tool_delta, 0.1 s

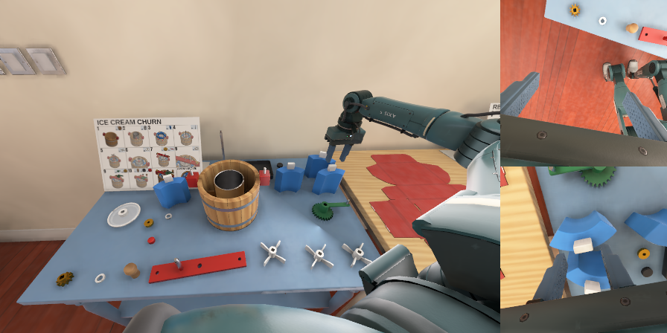R 317 391 533, -1 100 0, -99 -1 -11, 45. L -451 232 93, 0 100 -1, 99 1 11, 110. Base. Head -26 39. Camera 563, 0 63 78, 100 0 0

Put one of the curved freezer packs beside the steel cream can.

R499500506 L500500500 B500500500
